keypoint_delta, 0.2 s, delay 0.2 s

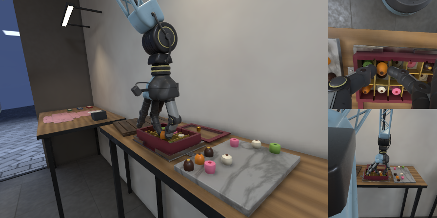R -10 165 505, -1 100 1, -59 -1 80, 20, tips 0 -24 176, 30 112 168, 0 20 178, -30 108 169. Camera 232, -1 18 98, 100 6 0

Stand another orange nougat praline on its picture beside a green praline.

R500508500491500513508500489t500502500i500502498m500498499r500501500
